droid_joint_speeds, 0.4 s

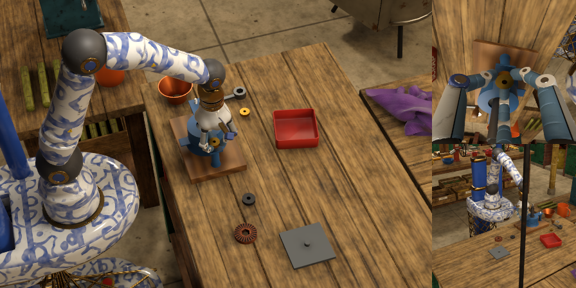R joints 9 15 15 115 -1 50 -155, 453 39 914, 0 5 -100, -95 32 1, 23, tips 0 -19 145, 17 9 146, -16 10 145. Torso joints 465. Base. Camera 179 -1192 2295, 15 66 -74, 96 -27 -5

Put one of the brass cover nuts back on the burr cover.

[0.00, 0.01, 0.00, 0.02, 0.00, -0.03, 0.00, 0.94, 0.003, -0.002, 0.003, 0.000, 0.000, 0.000, -0.001, -0.003, 0.000, 0.000, 0.000, 0.000, 0.000]
